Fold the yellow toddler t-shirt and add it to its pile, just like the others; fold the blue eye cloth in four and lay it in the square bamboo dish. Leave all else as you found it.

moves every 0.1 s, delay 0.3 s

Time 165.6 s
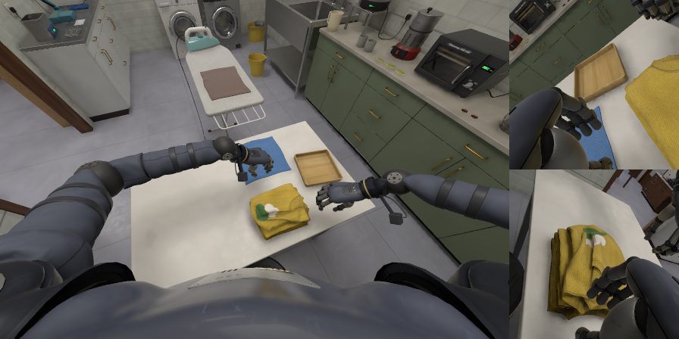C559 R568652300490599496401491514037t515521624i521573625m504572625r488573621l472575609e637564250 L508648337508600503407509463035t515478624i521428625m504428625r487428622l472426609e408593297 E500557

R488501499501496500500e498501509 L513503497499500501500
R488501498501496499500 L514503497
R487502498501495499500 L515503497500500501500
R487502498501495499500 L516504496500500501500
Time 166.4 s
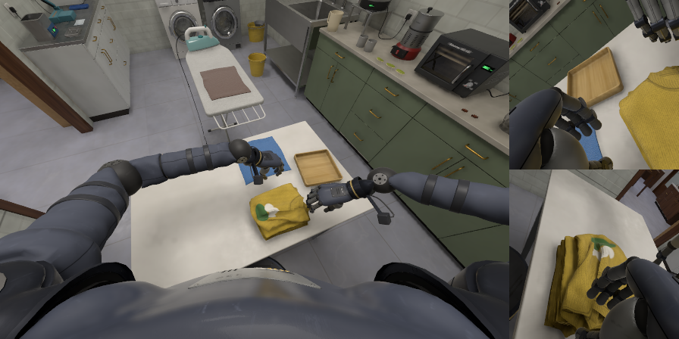C559 R559653299493600497400493503037t515521624i521573625m504572625r488573621l472575609e635565256 L519651334506600502407506463035t515478624i521428625m504428625r487428622l472426609e417596300 E500557

R488505498501494499500 L514506497499500501500
R489505497501495499500 L513506498
R490506498500496499500 L511507498500500501500
R491506498500497499500 L510507497
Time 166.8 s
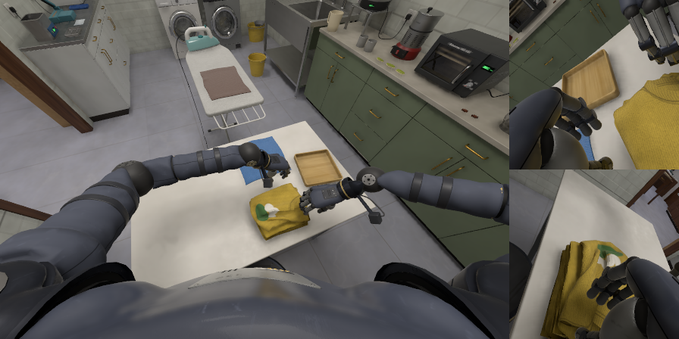C559 R554655298494600498400494493037t515521624i521573625m504572625r488573621l472575609e633568261 L525653333504600501407504463035t515478624i521428625m504428625r487428622l472426609e424598301 E500557

R491507499501498499500 L509508497
R492507499501498499500 L508508498e509501501
R493507499 L507507499
R494507499500498500500 L506507499500500500500
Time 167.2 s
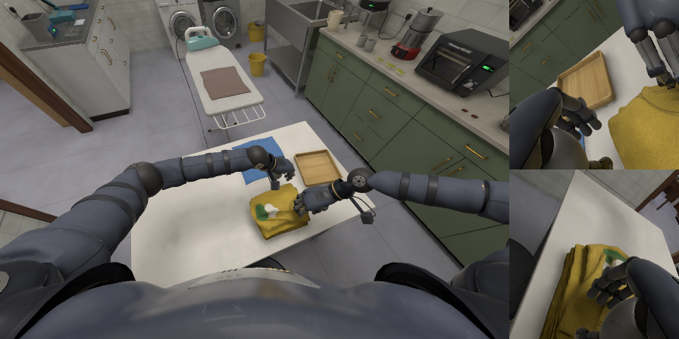C559 R550658297496600498401496488037t515521624i521573625m504572625r488573621l472575609e631570265 L530656332503600501407503463035t515478624i521428625m504428625r487428622l472426609e429600301 E500557

R495507499500498500500 L505507498
R496507499501498499500 L504506499
R497506499 L503505500
R497504499 L503504499
